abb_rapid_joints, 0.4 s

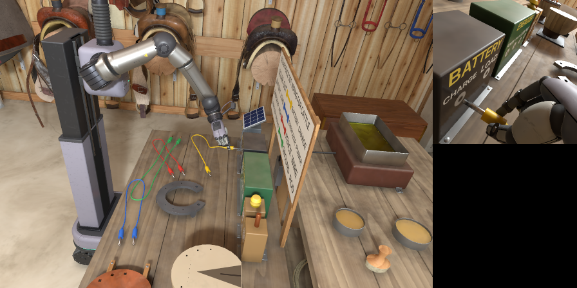R joints 122 -6 7 89 101 44 -6, 594 -179 63, 47 1 -88, 1 -100 0, 2, tips 12 31 104, 13 54 105, 5 37 54, -8 35 49. Torso joints 787. Base. Camera 555 -1248 759, -1 84 -54, 100 6 7
MoveAbsJ [122.0,-6.4,7.5,88.8,100.9,44.3,-6.5], vmax, fine, tool0;
g_MoveTo 2.0;
Set_thumb [12.5,31.1,104.2];
Set_index [13.3,53.9,105.2];
Set_middle [5.1,37.5,53.8];
Set_ring [-8.3,35.1,48.6];
Set_torso [786.9];
Set_base [0.0,0.0,0.0];

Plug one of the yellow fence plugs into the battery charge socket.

MoveAbsJ [121.4,-6.4,7.6,88.1,101.7,45.1,-6.5], vmax, fine, tool0;
g_MoveTo 0.4;
Set_thumb [13.5,38.1,102.1];
Set_index [14.2,47.1,103.3];
Set_middle [5.1,37.0,54.2];
Set_ring [-8.3,34.9,48.7];
